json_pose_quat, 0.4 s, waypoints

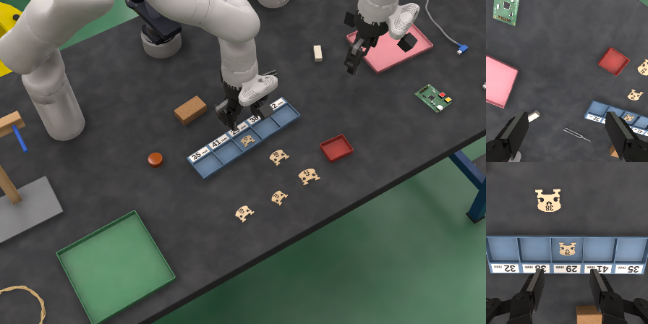R 379 -27 95, 0 0 -100, -3 -100 0, 54. L 485 221 202, -10 -3 -99, 31 -95 0, 85. Camera 1113 -546 1303, -45 31 -84, 63 78 -5
{"right": {"position": [0.379, -0.027, 0.095], "rotation": [0.001, -1.000, 0.015, -0.001], "gripper": 0.054}, "left": {"position": [0.485, 0.221, 0.202], "rotation": [0.008, 0.986, 0.156, -0.051], "gripper": 0.085}}

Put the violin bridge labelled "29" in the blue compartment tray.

{"right": {"position": [0.378, -0.027, 0.149], "rotation": [-0.002, -1.000, 0.015, 0.000], "gripper": 0.085}}
